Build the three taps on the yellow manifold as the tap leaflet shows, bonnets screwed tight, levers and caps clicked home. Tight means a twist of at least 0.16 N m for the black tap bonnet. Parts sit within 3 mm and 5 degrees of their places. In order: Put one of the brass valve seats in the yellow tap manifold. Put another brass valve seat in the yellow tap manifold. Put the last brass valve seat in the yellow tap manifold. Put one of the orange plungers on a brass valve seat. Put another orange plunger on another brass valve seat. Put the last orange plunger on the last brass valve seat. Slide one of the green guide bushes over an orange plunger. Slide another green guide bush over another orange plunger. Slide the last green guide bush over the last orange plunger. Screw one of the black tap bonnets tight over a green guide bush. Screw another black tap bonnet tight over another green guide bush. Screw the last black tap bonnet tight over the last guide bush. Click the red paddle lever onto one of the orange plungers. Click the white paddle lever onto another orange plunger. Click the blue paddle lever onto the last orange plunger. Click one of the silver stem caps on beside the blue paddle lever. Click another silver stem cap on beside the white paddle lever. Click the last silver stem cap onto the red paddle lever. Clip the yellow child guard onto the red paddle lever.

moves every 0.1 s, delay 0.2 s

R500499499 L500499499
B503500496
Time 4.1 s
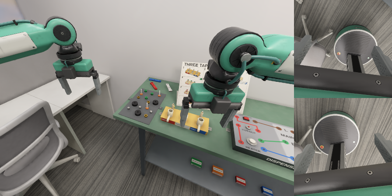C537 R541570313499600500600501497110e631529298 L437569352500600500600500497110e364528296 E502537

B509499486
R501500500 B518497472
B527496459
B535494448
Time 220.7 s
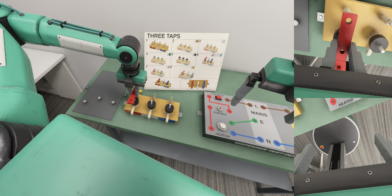C552 R571565293499600500591501458110e647524244 L484609343500600499597499475021e393537347 E525552

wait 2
L500501498501500500500
L500503498
L500504499
L500504499
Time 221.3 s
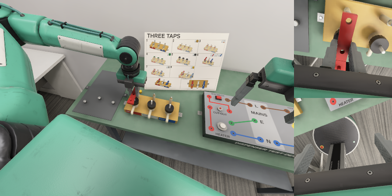C552 R571565293499600500591501458110e647524244 L484610343500600500597500475021e393537348 E525552

L500504499
L500504499
L500504499
L500504499
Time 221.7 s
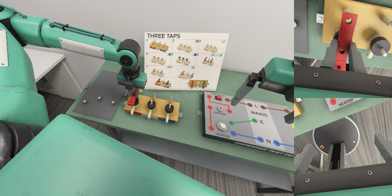C552 R571565293499600500591501458110e647524244 L484612343500600500597500475021e393538348 E525552

L500504498
L500504498
L500504499
L500504499
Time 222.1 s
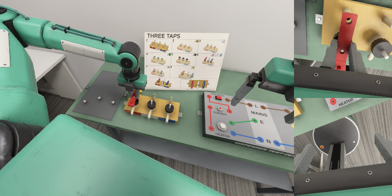C552 R571565293499600500591501458110e647524243 L484614343500600500597500475021e394539348 E525552

L500504499
L499504499
hold
hold
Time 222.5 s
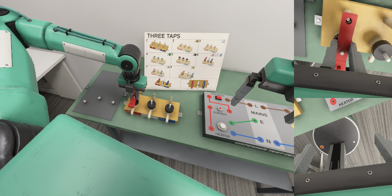C552 R571566293499600500591501458110e647524243 L484616343500600500597500475021e394540349 E525552

hold
L500502498
L500506498
L500507498
L500508499
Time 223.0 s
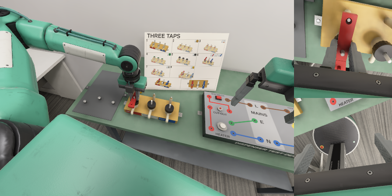C552 R571565293499600500591501458110e647524243 L484617343500600500597500475021e394540349 E525552

L500509499
hold
L500509498
hold
